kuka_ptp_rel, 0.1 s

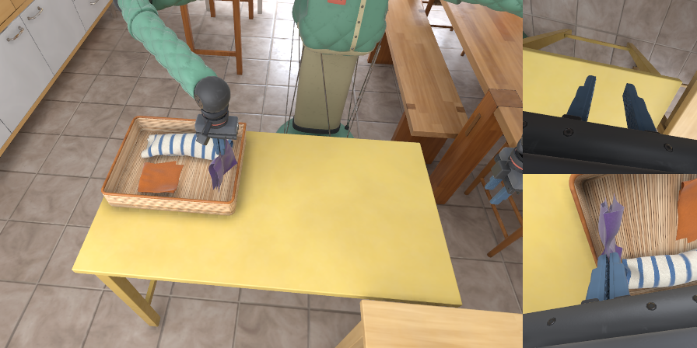R joints 93 60 -97 105 -90 85 44, 757 -370 190, -1 0 -100, 2 -100 0, 3. L joints 101 54 -107 93 96 -81 -52, 837 378 204, 0 0 -100, 100 0 0, 37. Torso joints 642. Base. Camera 1398 -186 943, -60 -6 -80, -11 99 1

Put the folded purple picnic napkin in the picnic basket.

R: PTP_REL {A1 -1.25, A2 0.65, A3 -0.32, A4 -0.43, A5 -0.36, A6 -1.87, A7 -1.05}
R: GRIP(0.0)
L: PTP_REL {A1 -0.04, A2 0.02, A3 -0.02, A4 0.06, A5 -0.05, A6 0.06, A7 0.04}
SET_torso({t1 1.0})
